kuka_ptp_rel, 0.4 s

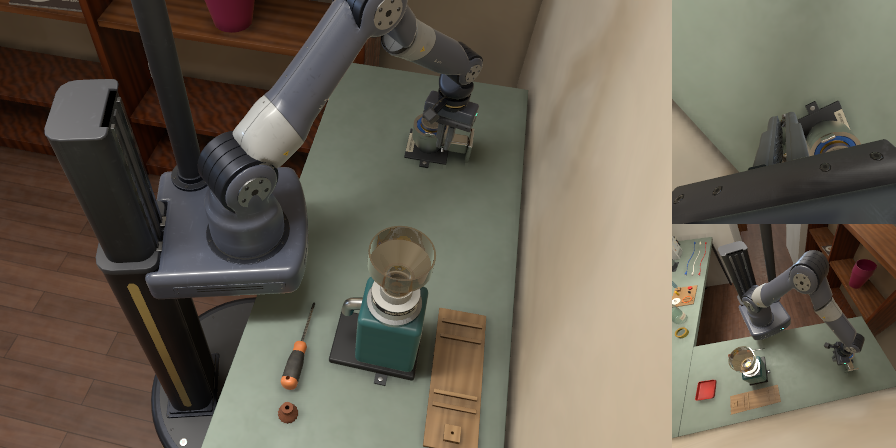R joints -31 53 75 0 52 -31, 503 265 146, -1 0 -100, -88 48 1, 8. Torso joints 584. Base. Camera 179 -751 1164, 5 61 -79, 100 -6 1

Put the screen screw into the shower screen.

PTP_REL {A1 -6.61, A2 5.71, A3 -11.07, A4 -0.38, A5 5.17, A6 -9.44}
GRIP(0.0)
